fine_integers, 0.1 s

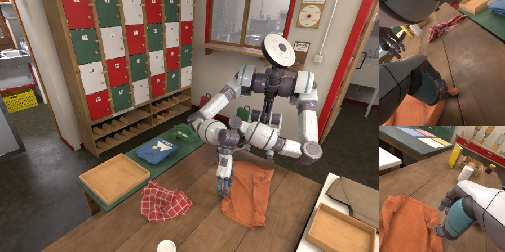R 895 -98 106, 2 20 -98, 99 -13 -1, 40, tips 22 28 153, 30 88 155, 6 88 155. L 608 -198 32, 0 0 -100, -99 13 0, 0, tips 21 -47 154, 31 -63 155, 7 -62 153. Base. Camera 1667 4 902, -80 -32 -51, -38 92 2
89518,-9835,10607,-22520,-19753,-2186,3954,2161,2780,15315,2999,8754,15461,558,8794,15497,60827,-19838,3210,20668,-23655,-92,0,2146,-4720,15368,3088,-6319,15507,701,-6238,15312,0,0,0

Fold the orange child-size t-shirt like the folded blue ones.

89489,-9864,8921,-22536,-19620,-2299,3958,2168,2814,15301,2996,8777,15465,559,8786,15501,60828,-19841,3195,20668,-23654,-94,0,2643,-8469,13632,2800,-3768,14248,671,-5414,14833,-9,-5,1
